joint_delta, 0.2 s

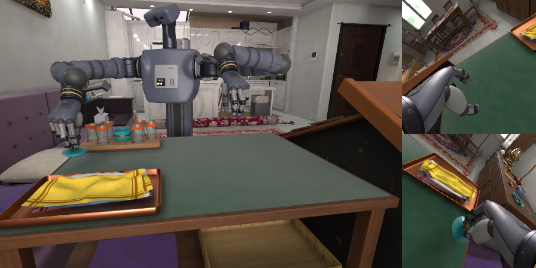R joints 85 32 -90 83 62 -57 43, 667 -112 80, 0 0 -100, 96 27 0, 8, tips 15 32 124, 24 54 125, 6 55 125, -10 42 56, -22 41 51. L joints 94 76 -86 127 59 -90 80, 474 352 168, 0 0 -100, -86 -50 0, 62, tips 15 -8 124, 24 -85 126, 6 -85 125, -10 -40 66, -22 -39 59. Torso joints 578. Base. Camera 1235 387 286, -95 -17 -26, -18 98 0

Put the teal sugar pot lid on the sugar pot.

R520523499561499471532492t501516495i498493497m499492496r500501500l500500500 L497500502500499500500501t500500500i500500500m500500500r500500500l500500500 B500500500
